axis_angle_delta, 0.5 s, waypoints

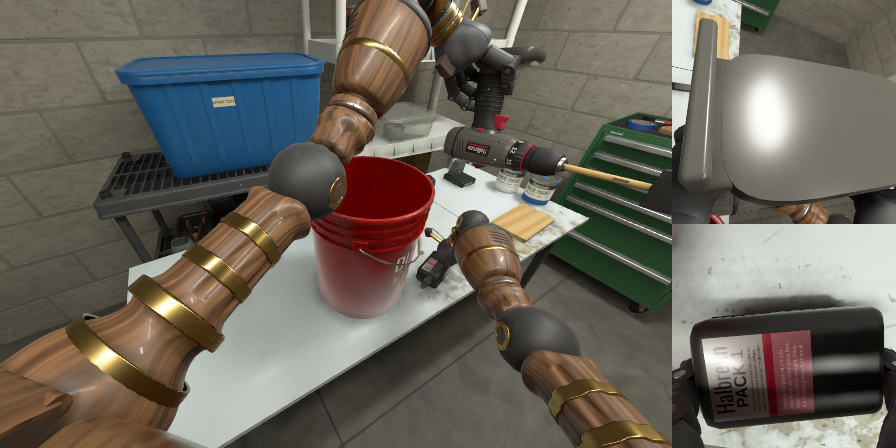R 779 -141 769, 17 17 -97, 89 -46 8, 126, tips 0 -73 146, 23 99 133, 0 77 145, -23 96 135. L 730 -125 1306, 23 -75 -62, -71 -57 42, 29, tips 0 22 143, 23 -6 141, 0 -24 146, -23 -32 146. Head 15 38. Camera 135 22 1411, 76 21 -62, 26 -97 0

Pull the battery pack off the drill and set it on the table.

right position: -0.5 -0.2 1.0; rotation: 0.75 0.66 0.06 0.4; thumb: 0.0 -0.3 -0.1; index: 0.0 0.5 -0.4; middle: 0.0 -0.5 0.3; ring: 0.0 0.7 -0.6
left position: -0.2 0.1 0.3; rotation: -0.34 0.94 0.00 0.7; gripper: 1.4; thumb: 0.0 -3.4 -1.9; index: 0.0 0.2 -0.1; middle: 0.0 1.9 -0.6; ring: 0.0 2.7 -0.7
